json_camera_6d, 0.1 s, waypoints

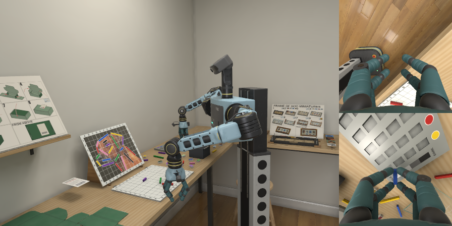R 113 197 2049, 5 99 16, -25 -14 96, 5, tips 19 -11 130, 19 10 131, -19 10 131, -19 -10 130. L 30 357 1091, 5 99 16, -99 7 -13, 25, tips 19 21 131, 19 -21 131, -19 -21 131, -19 20 131. Base. Camera 585, -4 -99 -15
{"right": {"position": [0.113, 0.197, 2.049], "rotation": [-0.968, 0.084, -0.236, -0.246, -0.143, 0.959], "gripper": 0.005, "thumb": [0.019, -0.011, 0.130], "index": [0.019, 0.010, 0.131], "middle": [-0.019, 0.010, 0.131], "ring": [-0.019, -0.010, 0.130]}, "left": {"position": [0.030, 0.357, 1.091], "rotation": [0.142, 0.147, -0.979, -0.989, 0.071, -0.133], "gripper": 0.025, "thumb": [0.019, 0.021, 0.131], "index": [0.019, -0.021, 0.131], "middle": [-0.019, -0.021, 0.131], "ring": [-0.019, 0.020, 0.131]}, "base": [0.000, 0.000, 0.000]}

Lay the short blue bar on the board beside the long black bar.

{"right": {"position": [0.056, 0.217, 1.901], "rotation": [-0.866, 0.113, -0.488, -0.499, -0.113, 0.859], "gripper": 0.000, "thumb": [0.019, -0.006, 0.129], "index": [0.019, 0.002, 0.128], "middle": [-0.019, 0.004, 0.128], "ring": [-0.019, -0.004, 0.128]}, "left": {"position": [0.030, 0.357, 1.092], "rotation": [0.141, 0.140, -0.980, -0.989, 0.062, -0.134], "gripper": 0.026, "thumb": [0.019, 0.021, 0.131], "index": [0.019, -0.021, 0.131], "middle": [-0.019, -0.021, 0.131], "ring": [-0.019, 0.021, 0.131]}, "base": [0.000, 0.000, 0.000]}
